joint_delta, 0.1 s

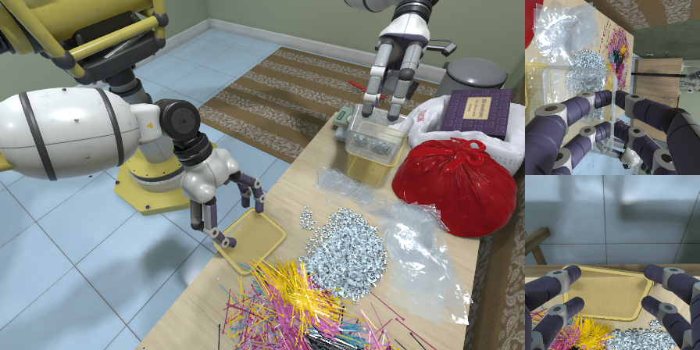R joints 104 30 -113 109 68 -66 -7, 751 -149 435, 34 2 -94, -6 100 0, 102, tips 30 -63 235, 29 64 234, -29 63 235, -29 -63 235. L joints 87 40 -74 69 -53 61 -63, 955 200 678, 19 -82 -53, 7 -53 85, 0, tips 29 11 233, 29 -10 233, -29 -11 233, -29 10 233. Torso joints 259. Camera 1078 -365 1080, -45 46 -77, 78 63 -7

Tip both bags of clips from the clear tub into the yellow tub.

R499501500500500502500501t500500500i500500500m500500500r500500500 L489503508501506485493500t500475487i500538478m500538478r500462478
